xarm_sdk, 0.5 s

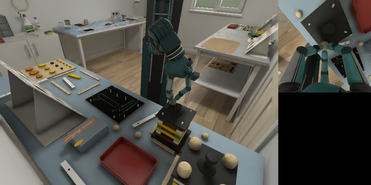R 432 115 166, 11 4 -99, 4 -100 -4, 12, tips 0 -13 151, 13 8 153, -12 7 153. Base. Camera 900 75 501, -80 -16 -58, -23 97 3
arm.set_servo_cartesian([432.3, 115.1, 166.3, -177.9, -6.7, 2.0])
arm.set_gripper_position(69)
arm.move_thumb(0.0, -13.1, 151.4)
arm.move_index(13.5, 7.8, 153.0)
arm.move_middle(-12.4, 7.2, 153.2)
base.move(0.0, 0.0, 0.0)

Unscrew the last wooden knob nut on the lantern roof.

arm.set_servo_cartesian([431.1, 114.2, 168.5, -173.6, -1.9, -51.4])
arm.set_gripper_position(95)
arm.move_thumb(0.0, -17.1, 152.4)
arm.move_index(13.5, 7.8, 152.0)
arm.move_middle(-14.5, 8.2, 152.1)
base.move(0.2, 0.0, 0.0)
